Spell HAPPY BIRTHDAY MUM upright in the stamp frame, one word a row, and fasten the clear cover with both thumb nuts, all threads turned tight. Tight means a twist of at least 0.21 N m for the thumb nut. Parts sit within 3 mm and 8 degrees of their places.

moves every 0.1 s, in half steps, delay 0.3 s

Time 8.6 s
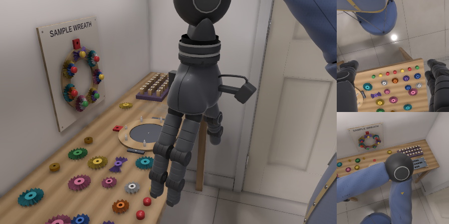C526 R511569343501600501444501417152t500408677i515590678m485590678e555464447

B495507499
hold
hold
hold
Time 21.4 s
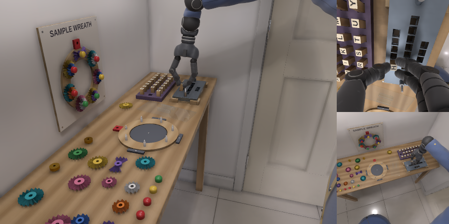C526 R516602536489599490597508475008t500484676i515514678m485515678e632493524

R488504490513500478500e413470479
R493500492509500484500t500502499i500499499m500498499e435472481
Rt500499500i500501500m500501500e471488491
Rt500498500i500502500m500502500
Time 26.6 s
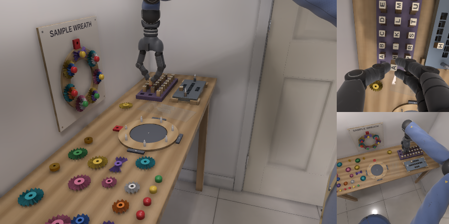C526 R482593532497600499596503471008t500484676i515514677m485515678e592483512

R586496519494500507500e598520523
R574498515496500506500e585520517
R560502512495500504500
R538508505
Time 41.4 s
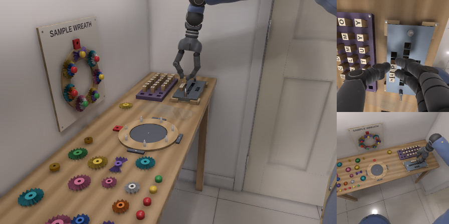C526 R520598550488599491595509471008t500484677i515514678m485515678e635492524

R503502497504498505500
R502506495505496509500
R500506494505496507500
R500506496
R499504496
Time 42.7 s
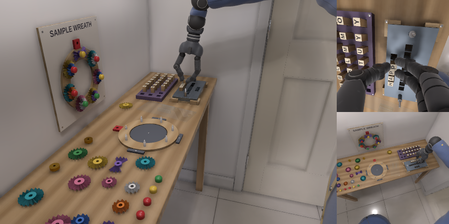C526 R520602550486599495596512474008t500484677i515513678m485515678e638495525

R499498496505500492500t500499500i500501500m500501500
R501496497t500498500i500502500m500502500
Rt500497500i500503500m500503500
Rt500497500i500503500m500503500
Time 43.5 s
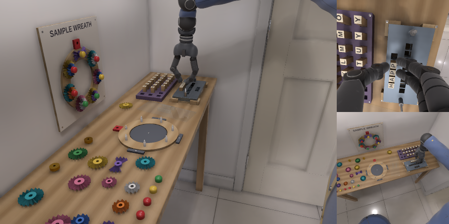C526 R519602549499600504597502474015t500480677i515517678m485519678e624488522

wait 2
R500482500
R494468507
R480472527498502501500
R464484547497502499500
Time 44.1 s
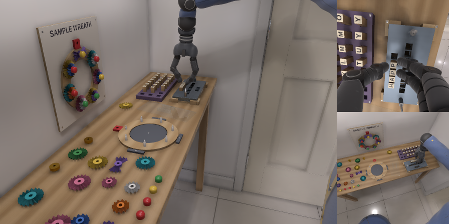C526 R519602549499600504597502474017t500480677i515519678m485519678e624488522

R453494562497502497500
R448498568499504498500e405510484
R455500562499504498500
R466500547
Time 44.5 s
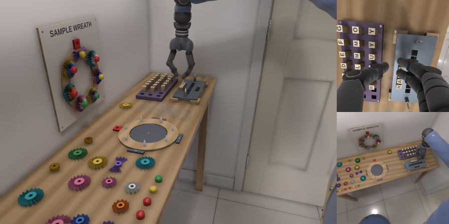C526 R513597557499600502596501473017t500480677i515519678m485519678e618487521

R480508527
R493512511
R499506503
hold
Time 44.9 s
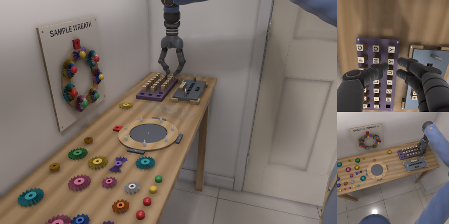C526 R504598569501600500596499471017t500480677i515519678m485519678e600489517

hold
hold
R501506497500502500500
R501514497
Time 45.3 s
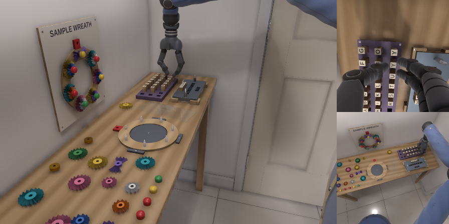C526 R503600570501600500596500471017t500480677i515519678m485519678e598491517

R501514497
R500510496t500505500i500495500m500495500
R500504496t500506500i500494500m500494500
R499500498
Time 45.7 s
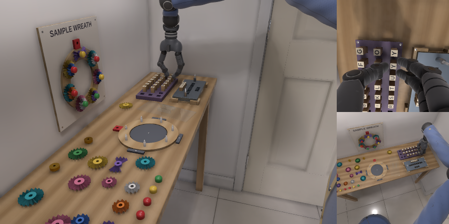C526 R503603570501600500596499470017t500480677i515519678m485519678e598492517

Rt500501499i500499499m500499499
Rt500504498i500497498m500497498
Rt500507497i500495498m500495498
R501492497
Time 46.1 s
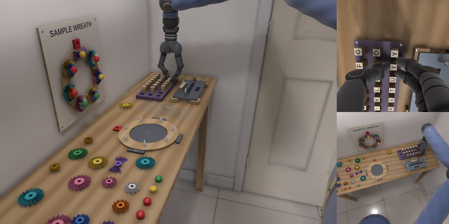C526 R503604570501600500596499470009t500483677i515515679m485516679e598493518

R501478497t500506498
R500462496m500495498
R502450493i500497499
R508448488499500503500
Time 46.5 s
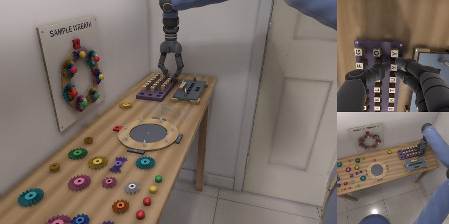C526 R503604570501600500596499470008t500484676i515514678m485516678e598493518

R529462474496500506500
R548478463493500509500
R561490452492500512500e603504524
R562494447492500512500
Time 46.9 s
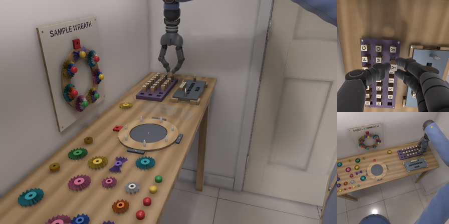C526 R504594569499600500596501470008t500484676i515514678m485515678e600488517

R553500453492498512500
R542504463493498509500
R525512476493500505500
R512518487
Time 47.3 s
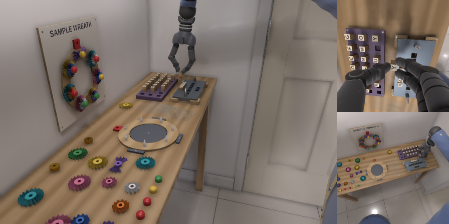C526 R517592559491599495595508471008t500484676i515514678m485515678e624488522

R504520494498500501500
R503514497
R503506497
R501500497
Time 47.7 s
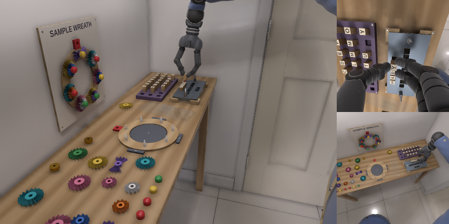C526 R521596555487599491595510471008t500484676i515514678m485515678e635492524

hold
hold
R501500497500498500500
R501504497502496499500
R501506497503494501500
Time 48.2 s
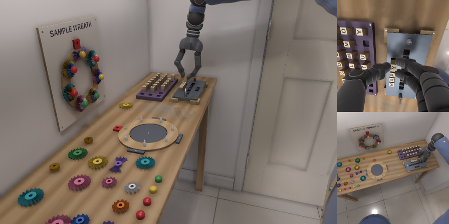C526 R522598555487599491595510470008t500484676i515514678m485515678e636493524

R499506496
R499506496
R499504496
R500504496
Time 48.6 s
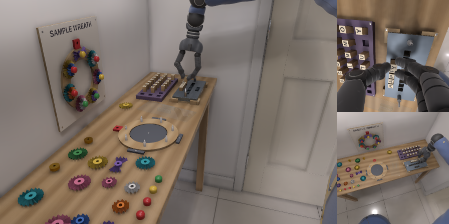C526 R522600555487599492596510474008t500484676i515514678m485515678e636493524

R501502497
R504498499502498499500
R501498497505498492500
R495500493509500484500
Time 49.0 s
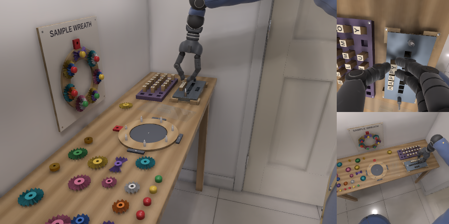C526 R521602554487599492596510474008t500484676i515514678m485515678e635494525

R488500492512502481500
R488498492514500480500t500504499m500496499e426476485
R495496491510500486500t500502499i500499499m500498499e445484489
R498496494504500494500t500499500i500501500m500501500e475496495
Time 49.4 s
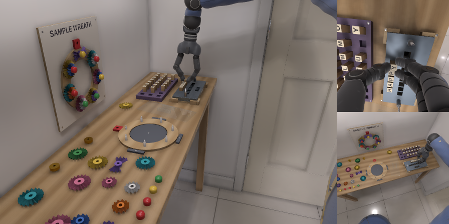C526 R521602554495600496597504475008t500484676i515514678m485515678e630493524

Rt500498500i500502500m500502500
Rt500497500i500503500m500503500
Rt500497500i500503500m500503500
hold
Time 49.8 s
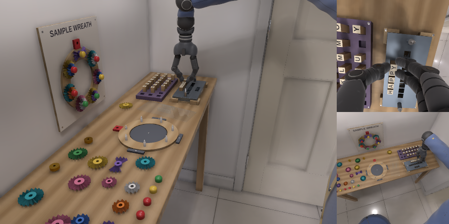C526 R520602554503600502597498474010t500483677i515515678m485516678e621488522

Ri500502500m500501500
hold
R501496497
hold
hold
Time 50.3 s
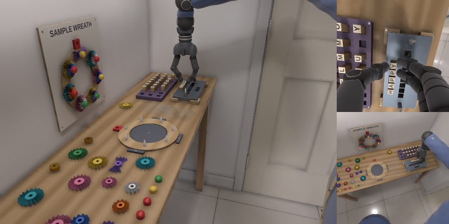C526 R520602554503600502597498475016t500480677i515518678m485519678e620488521

R497482497
R490468495
R469472490
R444484487500502500500
R422494484
R409496480499502503500
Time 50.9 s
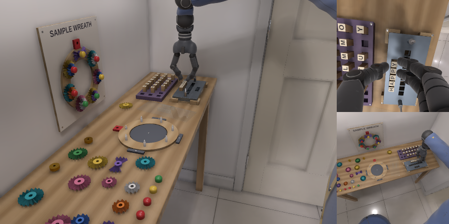C526 R519599553503600502597498475016t500480677i515519678m485519678e620487521

R407496479499502503500
R408494481501502502500
R409494480501502502500e408510470
R414496481501502502500e412512469
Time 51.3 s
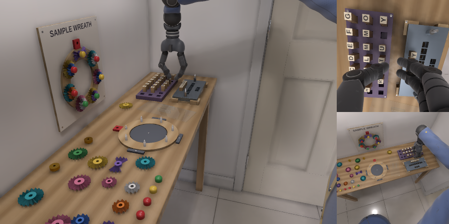C526 R503598550502600501596498473017t500480677i515519678m485519678e604487517

R428502484501502502500e426518472
R444506487
R469508492
R488510496
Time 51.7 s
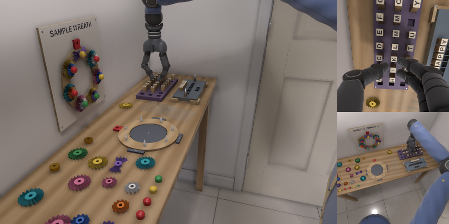C526 R483598546502600500596498472017t500480677i515519678m485519678e584488511

R499506496
hold
hold
R499504498501502502500
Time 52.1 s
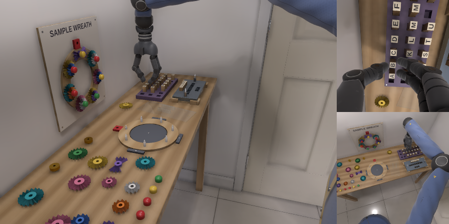C526 R474600545502600500596499471017t500480677i515519678m485519678e576491508

R499510498
R501514497
R501512497t500505500i500496500m500495500
R501506497i500495500
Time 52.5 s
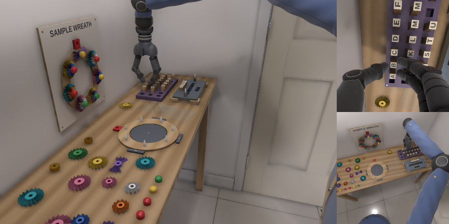C526 R474601544501600501596500471017t500480677i515519678m485519678e577491508

R501500497t500505500m500495500
R501498497t500501500i500495500m500499500
Rt500503499i500499500m500497499
Rt500506497i500497498m500495498
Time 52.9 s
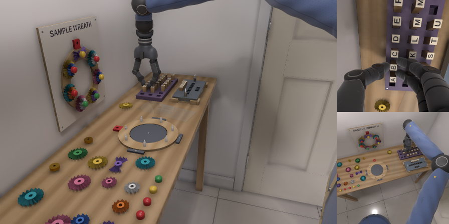C526 R474604545501600501596500471011t500483677i515516678m485517678e577493509

R499494498t500507497
R499478498t500507497i500496498m500494498
R500460496
R506446493t500506498
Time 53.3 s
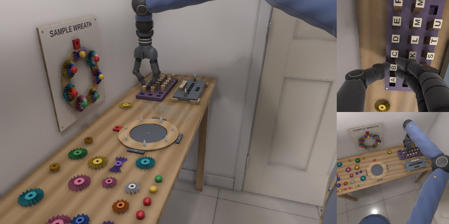C526 R474604545500600501596500470009t500484677i515515678m485516678e577493509

R515446490498500501500
R541462483497500503500
R565484474496500506500
R584492467496500506500e609496541
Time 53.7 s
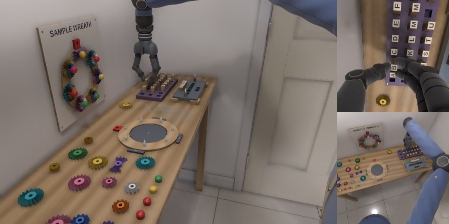C526 R474598544500600501596500470007t500485676i515514677m485516678e578490508

R593496463494500507500e615500539
R592496461494500507500
R592498461494500507500
R592498461492500507500
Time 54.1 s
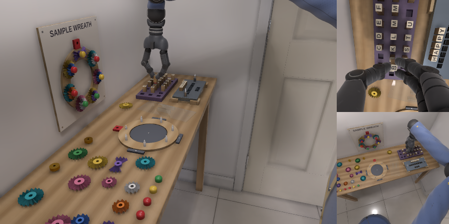C526 R487593540497600499595503470007t500485676i515514677m485516678e597486515

R589498463492500507500
R575498468494498507500e592518513
R559502476495498504500
R538510482
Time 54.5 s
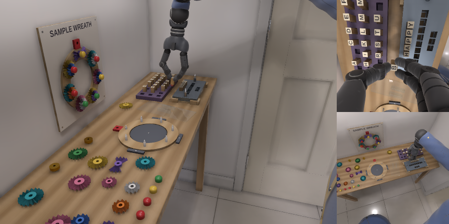C526 R508593532491599495595507470007t500485676i515513677m485516678e624488522

R521518488
R509520495
R503516497i500498500m500493497
R501506497
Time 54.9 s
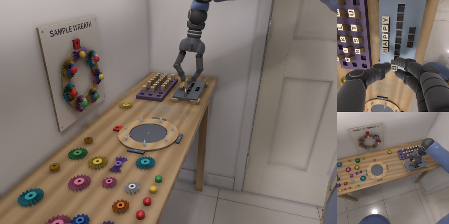C526 R521594527487599492595510471007t500485676i515513677m485516678e641492524

hold
hold
R499498498
R499502498502492499500
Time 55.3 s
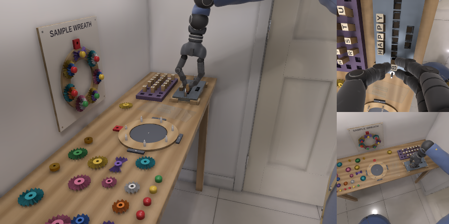C526 R522598526487599491595510471007t500485676i515513678m485516678e641494525

R499506498504484499500
R499508498504484499500
R499506496
R500506496
